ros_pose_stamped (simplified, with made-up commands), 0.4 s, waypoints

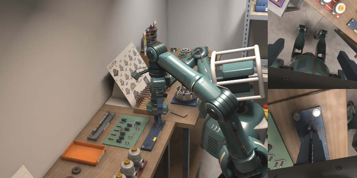R 315 -403 34, -1 0 -100, -93 38 1, 5. L 348 53 441, 0 0 -100, 0 -100 0, 110. Base. Camera 448 1205 1140, -1 -88 -48, -100 4 -6
right_pose: {position: {x: 0.3148, y: -0.4028, z: 0.0340}, orientation: {x: 0.557, y: -0.830, z: -0.002, w: 0.002}}
right_gripper: {position: 0.0046}
left_pose: {position: {x: 0.3483, y: 0.0530, z: 0.4409}, orientation: {x: 1.000, y: 0.000, z: 0.000, w: 0.000}}
left_gripper: {position: 0.1100}
base: {forward: 0.0000, left: 0.0000, turn_left: 0.000}

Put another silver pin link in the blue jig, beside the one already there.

right_pose: {position: {x: 0.3148, y: -0.4028, z: 0.0380}, orientation: {x: 0.557, y: -0.830, z: -0.001, w: 0.002}}
right_gripper: {position: 0.0191}
base: {forward: -0.0002, left: 0.0000, turn_left: 0.000}
